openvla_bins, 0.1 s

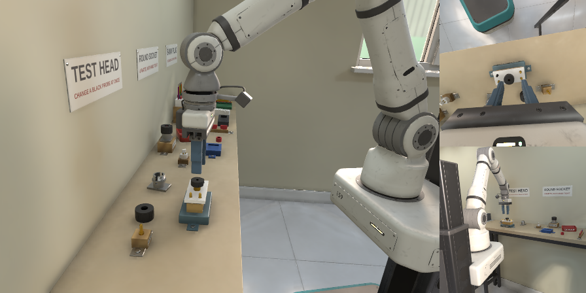R -45 35 630, -4 94 35, -11 34 -93, 38. Base. Camera 378, 5 -94 -35

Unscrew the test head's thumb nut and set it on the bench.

127 132 132 127 139 132 87 128 128 128
